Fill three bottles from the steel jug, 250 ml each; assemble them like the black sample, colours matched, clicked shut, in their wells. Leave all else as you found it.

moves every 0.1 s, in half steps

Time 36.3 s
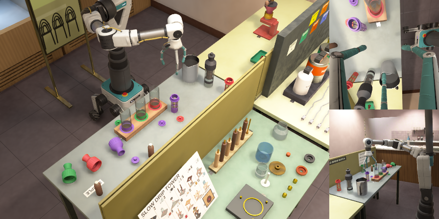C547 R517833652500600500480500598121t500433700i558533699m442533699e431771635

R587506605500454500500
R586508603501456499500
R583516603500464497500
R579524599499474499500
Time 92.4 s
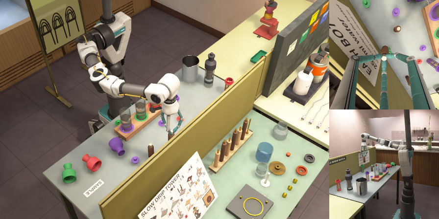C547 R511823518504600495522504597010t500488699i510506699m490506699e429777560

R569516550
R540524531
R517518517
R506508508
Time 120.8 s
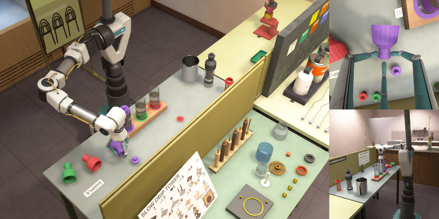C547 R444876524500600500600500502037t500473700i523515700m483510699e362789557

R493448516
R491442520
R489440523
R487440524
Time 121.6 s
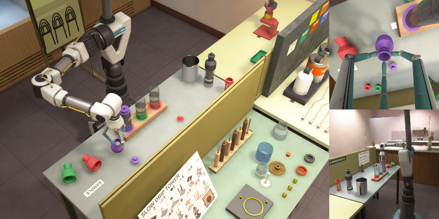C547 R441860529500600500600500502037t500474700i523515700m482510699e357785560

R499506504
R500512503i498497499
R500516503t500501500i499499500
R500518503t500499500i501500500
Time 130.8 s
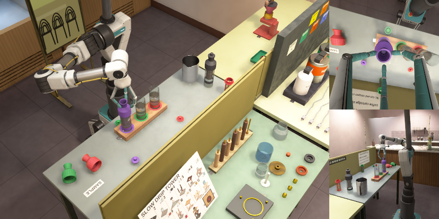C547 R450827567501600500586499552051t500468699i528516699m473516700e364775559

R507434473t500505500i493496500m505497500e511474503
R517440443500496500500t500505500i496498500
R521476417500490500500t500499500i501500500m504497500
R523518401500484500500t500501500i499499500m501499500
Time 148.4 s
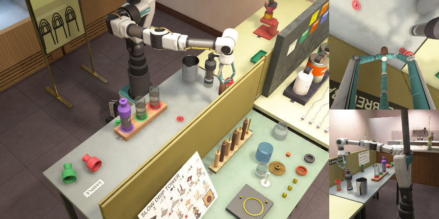C547 R584832617500600500568500574010t500489699i510506699m489507699e496773635

R555438606t500509497
R556450610i488493495
R558464612t500510497
R552486601t500510496m513491494
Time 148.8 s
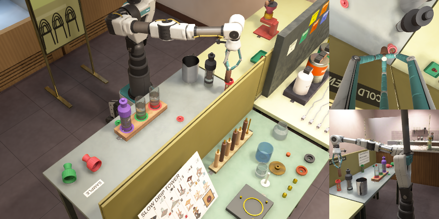C547 R594824635500600500568500574010t500490699i510506699m489506699e506769649

R539508576i487493495
R524520550
R511516525
R501508513
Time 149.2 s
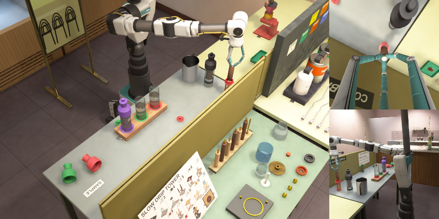C547 R599827643500600500568500574010t500490699i510506699m489506699e511771657

R499504507
hold
hold
hold
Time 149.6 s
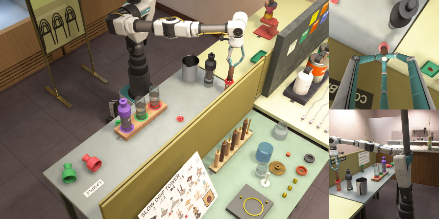C547 R599827644500600500568500574010t500490699i510506699m489506699e511771656

hold
hold
hold
R496500504
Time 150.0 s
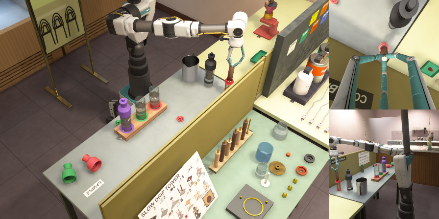C547 R599827644500600500568500574010t500490699i510506699m489506699e511771656

hold
hold
hold
R497512503
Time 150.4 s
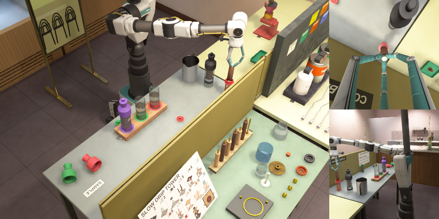C547 R599827644500600500567500574010t500490699i510506699m489506699e511771656

R494528503
R494544503
R496554501
R497562503
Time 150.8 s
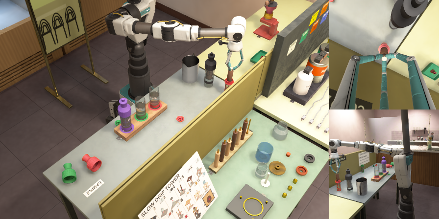C547 R598835643500600500567500574010t500490699i510506699m489506699e510774652

R499568504
R497572503
R497570503
R499560504
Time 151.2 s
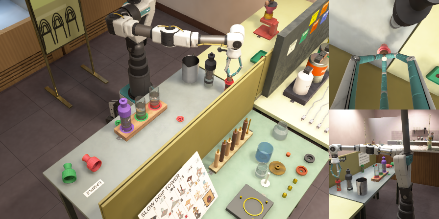C547 R598848644500600500567500574010t500490699i510506699m489506699e509779649

R499546504t500507498i490494496m510492496
R499528504t500502499i497498499m503497499
R497514503t500499500i501500500m499500500
Rt500499500i501501500m499501500
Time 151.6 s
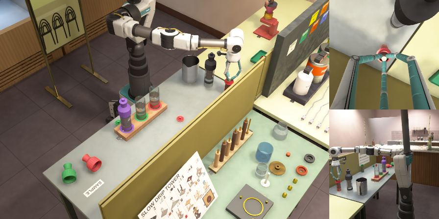C547 R598853644500600500567500574013t500488699i511506699m488507700e508783648

Rt500499500i502501500m499501500
Rt500498500i502501500m498501500
Rt500494500i505503500m496503500
Rt500494500m496502500
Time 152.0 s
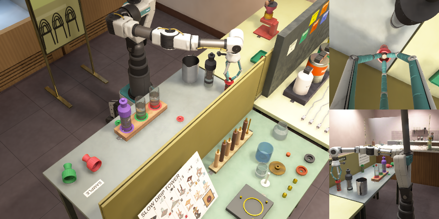C547 R598853643500600500568500574021t500483699i515509699m485509700e508783648

hold
hold
Rt500499500i501500500
R500496503
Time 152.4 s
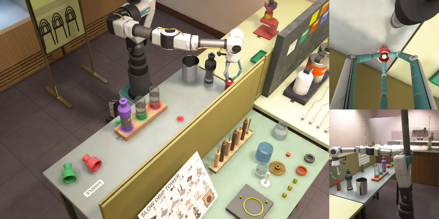C547 R598853643500600500568500574026t500480699i517510699m483510700e508783648

hold
hold
R500498503
hold
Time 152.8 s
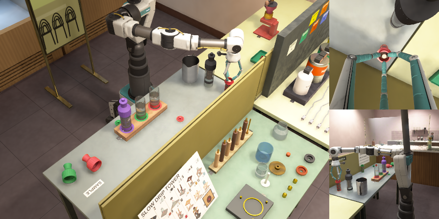C547 R598853643500600500568500574027t500480699i517510699m483510700e509783648

hold
hold
R486478491
R470462479m499501500
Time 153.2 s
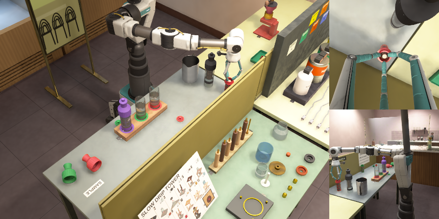C547 R598851643500600500567500574027t500480699i517510699m483510700e508783648

R444458455
R421470438
R404490426e413480406
R398504423e404488409
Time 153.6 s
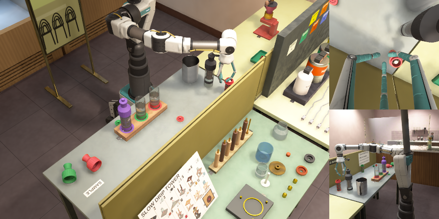C547 R585847632500600499567500574027t500480699i517510699m482510700e497778634

R394514428e403496416
R396522429e401510423
R396526432
R397530433
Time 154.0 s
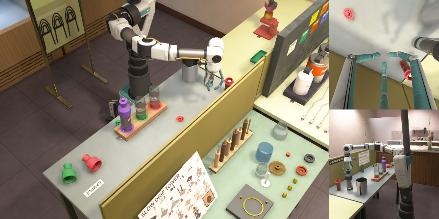C547 R567851619500600500568500574027t500480699i517510699m482511700e479778620

R397532433
R396534435
R396538435
R395540438
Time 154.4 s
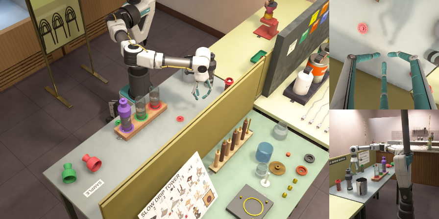C547 R549858607500600500568500574027t500480699i517510699m482511700e461780611

R398542438
R398544438
R400550439
R407554443
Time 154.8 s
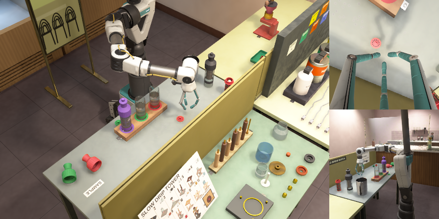C547 R531866596500600500567500574027t500480699i517510699m482511700e444785606

R429554457
R455548472e465518496
R477534489
R490518496
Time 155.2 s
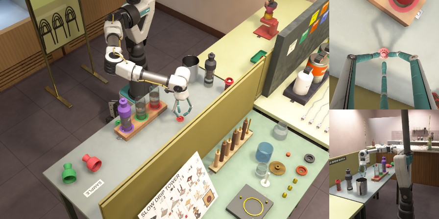C547 R523874591500600500567500574027t500480699i517510699m482510700e436788605

hold
R499500501
hold
hold
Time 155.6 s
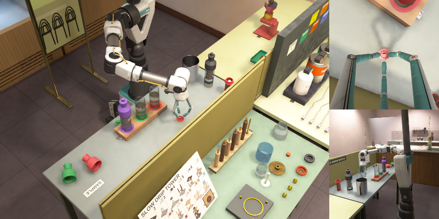C547 R523875590500600500567500574027t500480699i517510699m482511700e436788605

R500510503
R499524501t500502500i498499500m503498499
R499534501t500504500i496498500m505497499
R499532501m504497500
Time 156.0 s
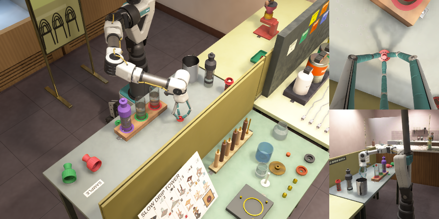C547 R523879590500600500567500574021t500483699i515508699m486508699e436790605

R500520503t500504500i496498500m503498500
Rt500504500i496498500m503498500
Rt500504500i496498500m504498500
Rt500504500i496498500m504498500
